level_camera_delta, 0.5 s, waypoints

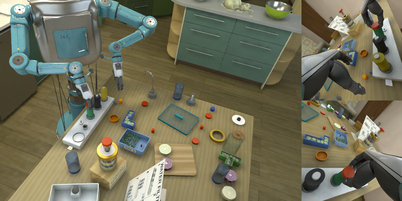R -260 1002 978, 1 100 2, 51 1 -86, 32, tips 14 20 124, 22 67 125, 5 66 125. L -119 991 1167, 0 100 0, -36 0 93, 88, tips 15 5 124, 21 -99 126, 4 -98 125. Base. Camera 1146, 6 69 72, 100 -9 0

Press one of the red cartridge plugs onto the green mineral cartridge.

R498503500500500501485t505543484i498473490m500487495 L501500499500500500499t500499500i500500500m500500500 B500500500
